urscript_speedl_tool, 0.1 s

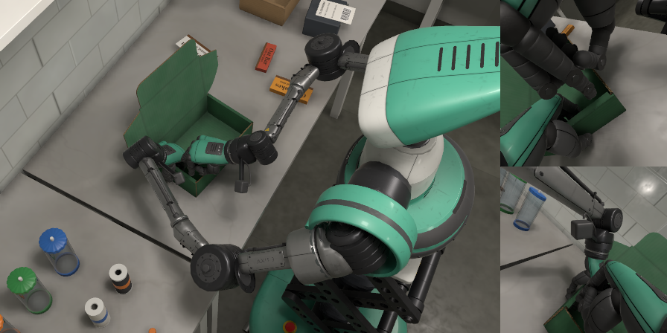R -68 1217 715, -33 94 7, -92 -34 19, 0, tips 21 44 81, 18 46 124, 6 44 75, -10 40 66, -22 39 60. L -122 1299 746, -8 99 -8, -60 -12 -79, 5, tips 14 -38 124, 21 -58 124, 4 -59 124, -12 -58 120, -28 -56 109. Base. Camera 1321, 5 85 52, 100 -6 0

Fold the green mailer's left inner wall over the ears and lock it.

speedl(in_tool([-0.001, 0.001, 0.005, 0.00, 0.00, 0.00]), a=5) # right
rq_move(255) # right
set_thumb([0.000, 0.000, 0.000]) # right
set_index([0.000, 0.000, 0.000]) # right
set_middle([0.000, 0.000, 0.000]) # right
set_ring([0.000, 0.000, 0.000]) # right
set_little([0.000, 0.000, 0.000]) # right
speedl(in_tool([0.000, 0.000, 0.000, 0.00, 0.00, 0.00]), a=5) # left
rq_move(255) # left
set_thumb([0.000, 0.000, 0.000]) # left
set_index([0.000, 0.000, 0.000]) # left
set_middle([0.000, 0.000, 0.000]) # left
set_ring([0.000, 0.000, 0.000]) # left
set_little([0.000, 0.000, 0.000]) # left
set_base([0.000, 0.000, 0.00])
